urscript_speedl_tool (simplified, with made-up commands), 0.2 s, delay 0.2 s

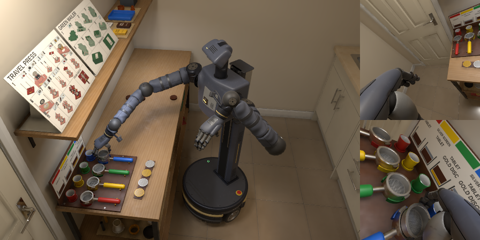R -494 1376 1244, -8 100 3, -84 -5 -55, 58, tips 15 8 124, 23 82 125, 6 80 126, -10 43 56, -22 41 51. L 114 956 946, 0 100 0, 83 0 56, 96, tips 15 12 123, 21 -106 124, 4 -106 125, -13 -107 122, -28 -104 102. Base. Camera 1440, -1 66 75, 100 1 0

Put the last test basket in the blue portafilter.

right: speedl(in_tool([0.000, 0.000, 0.000, 0.00, 0.00, 0.00]), a=5)
right: rq_move(140)
right: set_thumb([0.001, -0.010, 0.002])
right: set_index([0.000, 0.000, 0.000])
right: set_middle([0.000, 0.000, 0.000])
right: set_ring([0.000, 0.000, 0.000])
right: set_little([0.000, 0.000, 0.000])
left: speedl(in_tool([0.000, 0.000, 0.000, 0.00, 0.00, 0.00]), a=5)
left: rq_move(0)
left: set_thumb([0.000, 0.000, 0.000])
left: set_index([0.000, 0.000, 0.000])
left: set_middle([0.000, 0.000, 0.000])
left: set_ring([0.000, 0.000, 0.000])
left: set_little([0.000, 0.000, 0.000])
set_base([0.000, 0.000, 0.00])
